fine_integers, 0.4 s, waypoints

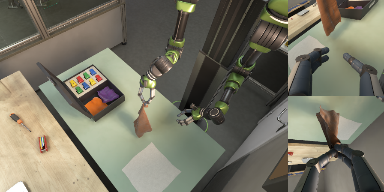R 527 -43 1185, 45 37 -81, -46 88 14, 0, tips 0 -6 146, 12 4 147, -12 5 148. L 366 112 1005, 65 -53 -55, -74 -60 -30, 35, tips 0 27 146, 12 -25 147, -12 -26 147. Base. Camera 928 346 2084, -39 -39 -83, -74 67 3
52711,-4308,118452,-5579,24955,3707,0,0,-575,14604,1151,395,14701,-1152,502,14778,36633,11242,100460,22878,-13278,14045,3520,0,2673,14552,1151,-2545,14702,-1152,-2569,14695,0,0,0

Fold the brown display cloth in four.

50075,-3549,121776,-6201,24534,3488,0,0,300,14196,1152,-321,14385,-1151,-330,14423,37009,10283,101115,21985,-11108,14207,3478,0,2599,14545,1151,-2556,14696,-1152,-2580,14690,-6,1,1
